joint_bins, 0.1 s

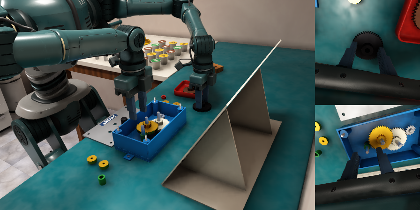R joints 97 25 -101 109 -86 80 -97, 391 -50 113, -1 0 -100, 0 100 0, 37. L joints 85 47 -103 99 -96 74 -128, 464 228 24, 0 0 -100, 1 100 0, 44. Torso joints 413. Base. Camera 806 -548 487, -50 72 -49, 84 54 -7

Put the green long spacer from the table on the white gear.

129 144 127 135 127 129 119 86 128 128 128 128 128 128 128 38 128 128 128 128
